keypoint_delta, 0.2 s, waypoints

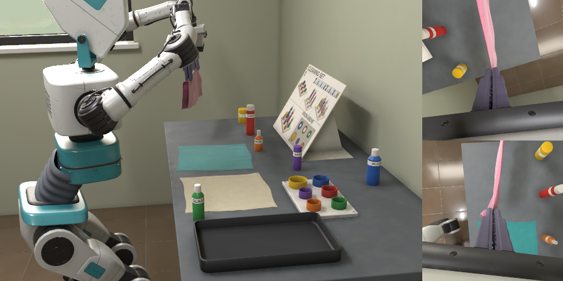R -92 390 1930, 4 94 35, 99 0 -11, 3. L -71 390 2136, 14 99 8, -98 13 12, 2. Base. Camera 654, -1 32 95, 100 2 0

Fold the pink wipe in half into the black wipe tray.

R490479496497500499505500496 L495479496510500499500500499 B500500500
